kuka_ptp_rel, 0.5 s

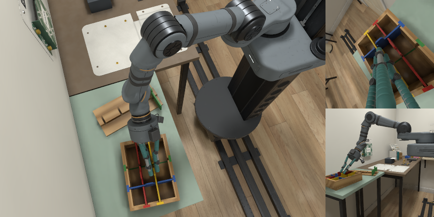R joints -17 6 62 101 -76 -51 37, 598 328 90, 8 72 -69, 99 -12 -1, 17. Torso joints 807. Base. Camera 602 475 1024, -11 -36 -93, -95 32 -1

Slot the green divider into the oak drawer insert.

PTP_REL {A1 -4.72, A2 8.19, A3 -10.49, A4 20.67, A5 23.17, A6 0.69, A7 -13.38}
GRIP(32.1)
